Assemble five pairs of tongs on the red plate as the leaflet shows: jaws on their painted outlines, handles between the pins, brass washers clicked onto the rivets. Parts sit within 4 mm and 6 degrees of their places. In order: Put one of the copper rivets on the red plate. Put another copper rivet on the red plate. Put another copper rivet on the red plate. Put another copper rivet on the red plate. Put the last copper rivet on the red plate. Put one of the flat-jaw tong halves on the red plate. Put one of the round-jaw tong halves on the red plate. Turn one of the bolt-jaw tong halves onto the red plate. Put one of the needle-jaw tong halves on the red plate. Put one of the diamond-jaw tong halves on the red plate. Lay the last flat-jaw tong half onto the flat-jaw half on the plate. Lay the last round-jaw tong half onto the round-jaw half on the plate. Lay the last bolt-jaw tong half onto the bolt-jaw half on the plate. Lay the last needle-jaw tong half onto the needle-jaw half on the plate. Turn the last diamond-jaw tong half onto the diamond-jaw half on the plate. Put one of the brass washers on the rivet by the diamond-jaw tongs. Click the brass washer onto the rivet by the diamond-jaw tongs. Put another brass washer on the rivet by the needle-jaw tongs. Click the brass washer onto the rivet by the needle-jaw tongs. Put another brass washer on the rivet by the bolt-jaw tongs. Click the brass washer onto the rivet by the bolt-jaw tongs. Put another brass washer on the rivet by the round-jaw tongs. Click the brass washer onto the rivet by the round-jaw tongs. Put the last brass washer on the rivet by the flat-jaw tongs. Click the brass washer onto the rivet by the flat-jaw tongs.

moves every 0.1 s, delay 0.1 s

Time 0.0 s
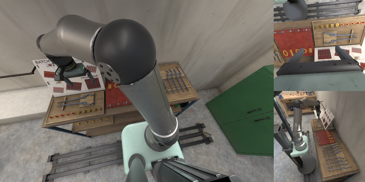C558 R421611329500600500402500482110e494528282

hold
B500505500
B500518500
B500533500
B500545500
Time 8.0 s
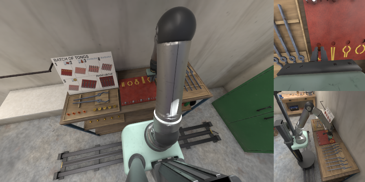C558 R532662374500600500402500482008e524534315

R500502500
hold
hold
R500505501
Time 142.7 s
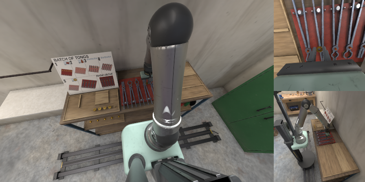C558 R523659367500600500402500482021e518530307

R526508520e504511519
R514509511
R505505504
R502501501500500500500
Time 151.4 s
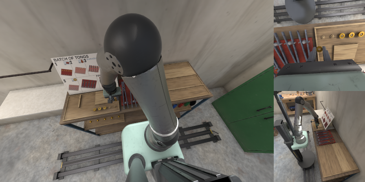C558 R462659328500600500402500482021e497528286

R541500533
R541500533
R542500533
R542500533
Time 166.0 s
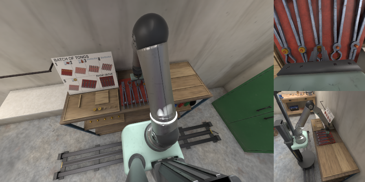C558 R501668369500600500402500482014e508537315

R491480493
R481469485500500500514
R469476476
R461489470e487491474
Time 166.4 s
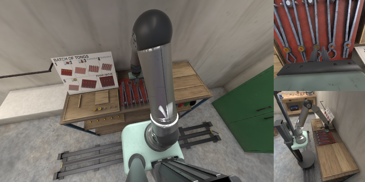C558 R497660365500600500402500482015e508533308

R457496467
R456499466
R457500467
R456500467
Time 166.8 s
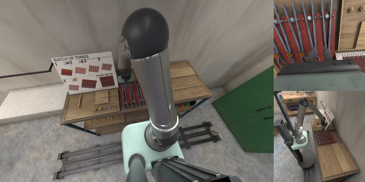C558 R478657351500600500402500482028e502530298

R456500466
R457500467
R457500467
R456501466
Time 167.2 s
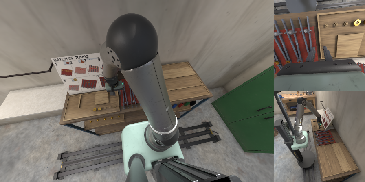C558 R456657335500600500402500482028e494530289

R456501466
R457502467500500500500
R460506469
R464510472
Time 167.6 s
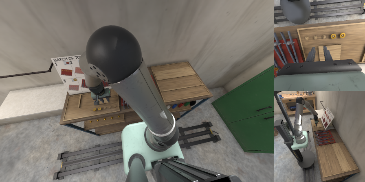C558 R437658320500600500402500482028e485533284

R476513482
R489513492
R497508498
hold
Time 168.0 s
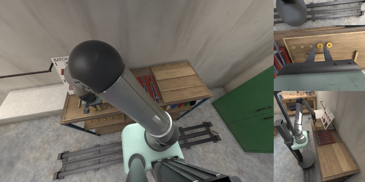C558 R428663313501600500402501482028e480536283

hold
hold
R500506500
R499511500
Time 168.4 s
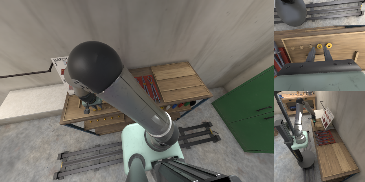C558 R428664313500600500402500482028e479537283

R499513500
R500511500
R500508500
R500505500
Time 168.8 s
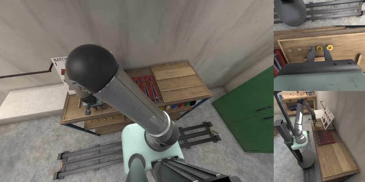C558 R428669313500600500402500482028e476539284

hold
hold
R500500500500500500472
hold
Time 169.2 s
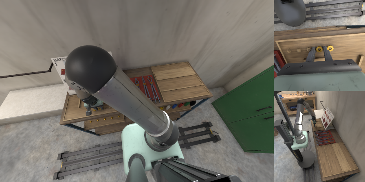C558 R428670313500600500402500482028e476540285

hold
hold
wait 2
R500493500
R502485502
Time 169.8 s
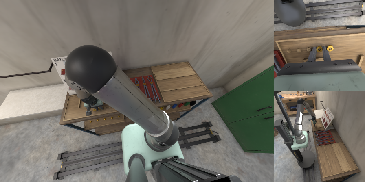C558 R428670313500600500402500482021e476540285

R509478509
R518475517
R529482526
R536492532
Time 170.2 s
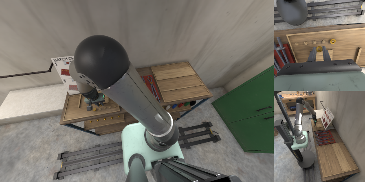C558 R434660318500600500402500482021e483535284

R538498536e515495512
R539500536
R539500535
R539500536
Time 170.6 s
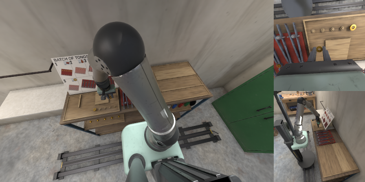C558 R451659334500600500402500482021e491532290

R538500536
R538500536
R539500536
R538501535
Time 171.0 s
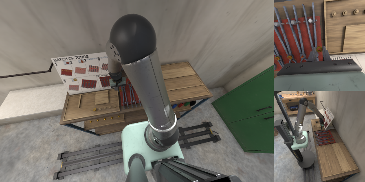C558 R468659350500600500402500482021e497532298

R536503533
R532505529
R522506521
R512508511
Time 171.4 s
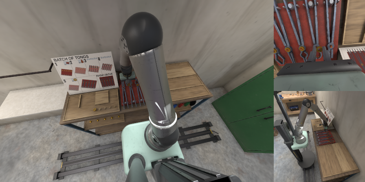C558 R483660364500600500402500482021e502534306

R505505504
hold
hold
hold
R499506501
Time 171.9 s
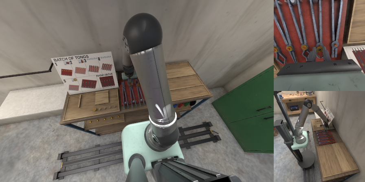C558 R486662365500600500402500482021e503535309

R499512501
R499512501
R500509500
R500507500
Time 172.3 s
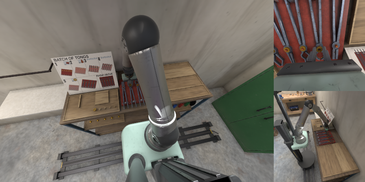C558 R485666366500600500402500482021e501537311

R500506500
R500504500
R500502500
R500501500
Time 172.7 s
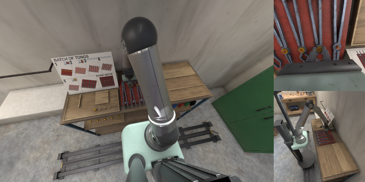C558 R485669366500600500402500482021e501538313

hold
hold
R500500500500500500510
R500500500500500500505
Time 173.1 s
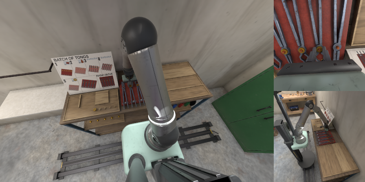C558 R485669366500600500402500482021e501538313

hold
hold
hold
R500497500
R500494500
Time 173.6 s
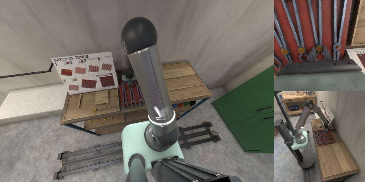C558 R485669366500600500402500482026e501538313

R500495500
hold
hold
R500500500500500500488
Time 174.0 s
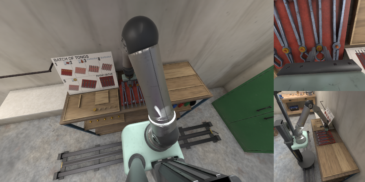C558 R485667366500600500402500482026e501537312

hold
hold
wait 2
R500503500
R500507500
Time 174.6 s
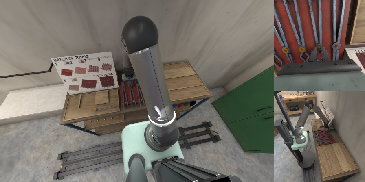C558 R485667366500600500402500482014e501538312

R500509500
R500511500
R500511500
hold
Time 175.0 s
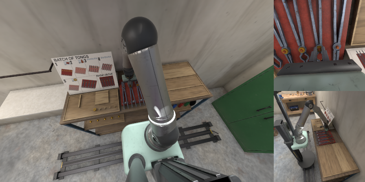C558 R485668366500600500402500482014e501538313

hold
R500504500
R499496499
R492482494
R484470487500500500514
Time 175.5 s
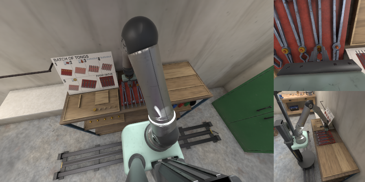C558 R485666365500600500402500482014e501538312

R474476478
R465487471
R460495467
R459499466
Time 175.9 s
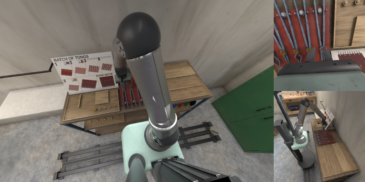C558 R472658355500600500402500482028e500532302

R459501467
R460500467
R460500467
R460500467
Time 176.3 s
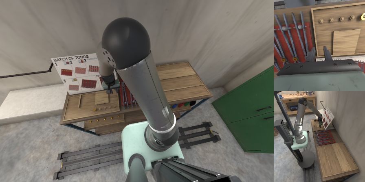C558 R454658340501600500402500482028e494532294

R460500466e482504482
R460500466
R459501467
R460502468
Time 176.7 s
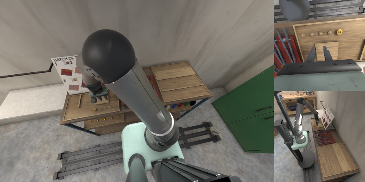C558 R435657325501600500402500482028e486534287

R463506469
R468511473
R479513483
R491512492
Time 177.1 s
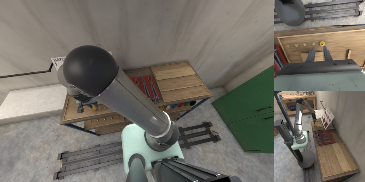C558 R420661312501600500402501482028e477538282

R498507498
hold
hold
hold
R500506500
